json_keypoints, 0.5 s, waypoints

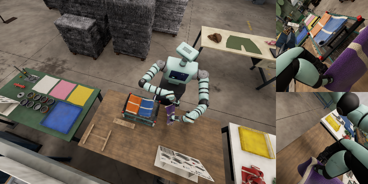R 395 30 1068, 0 0 -100, 0 100 0, 4, tips 12 32 103, 18 49 105, 4 49 105. L 565 29 1068, 0 0 -100, -1 100 0, 5, tips 14 -23 105, 19 -40 105, 4 -42 105. Base. Camera 1004 -208 2125, -51 -14 -85, -30 95 2
{"right": {"points": [395.7, 30.3, 1188.0, 395.1, 17.8, 1068.0, 395.1, 42.2, 1068.0], "thumb": [12.3, 31.8, 102.8], "index": [18.0, 48.9, 105.3], "middle": [3.8, 48.9, 105.0]}, "left": {"points": [565.7, 29.5, 1188.0, 565.2, 42.1, 1068.0, 565.5, 16.8, 1068.0], "thumb": [14.4, -23.0, 105.2], "index": [18.7, -39.9, 104.8], "middle": [4.5, -42.0, 104.9]}, "base": [0.0, 0.0, 0.000]}

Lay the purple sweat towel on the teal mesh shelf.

{"right": {"points": [394.9, 31.6, 1188.1, 394.7, 21.0, 1068.1, 394.9, 41.0, 1068.1], "thumb": [14.6, 46.2, 97.4], "index": [17.0, 36.5, 100.1], "middle": [3.6, 42.6, 101.8]}, "left": {"points": [565.9, 30.6, 1188.2, 565.5, 40.5, 1068.2, 565.7, 20.5, 1068.3], "thumb": [14.9, -47.8, 96.1], "index": [15.3, -25.4, 97.6], "middle": [4.3, -35.5, 101.5]}, "base": [-1.0, -89.8, -0.002]}
